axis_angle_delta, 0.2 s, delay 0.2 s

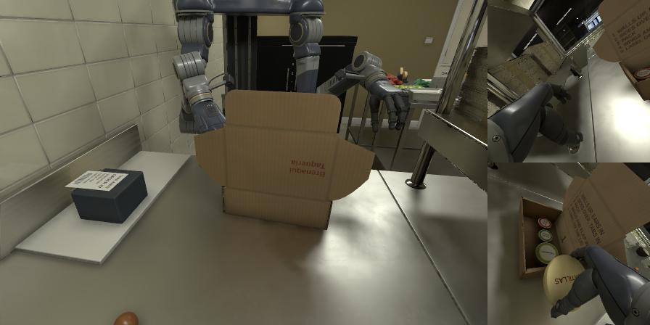R 481 -217 117, 0 0 -100, 94 34 0, 96, tips 15 -15 122, 21 106 124, 4 107 125, -12 104 121, -28 99 105. L 527 242 166, 41 -9 -91, -89 19 -42, 72, tips 15 -4 125, 24 -90 125, 6 -90 125, -10 -40 66, -21 -39 60. Base. Camera 1059 -322 404, -85 25 -46, 28 96 0

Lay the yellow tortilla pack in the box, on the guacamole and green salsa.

right position: 5.0 8.3 -0.4; rotation: 0.01 -0.01 1.00 27.6; gripper: 9.1; thumb: -0.1 1.7 0.4; index: -0.1 -0.7 0.2; middle: 0.0 -0.8 0.1; ring: 0.1 -0.2 0.0; little: 0.0 0.0 0.0
left position: 0.0 0.0 0.0; rotation: -0.99 0.01 -0.16 0.1; gripper: 7.1; thumb: 0.0 0.0 0.0; index: 0.0 0.0 0.0; middle: 0.0 0.0 0.0; ring: 0.0 0.0 0.1; little: 0.0 0.0 0.0
base: 0.0 0.0 0.0
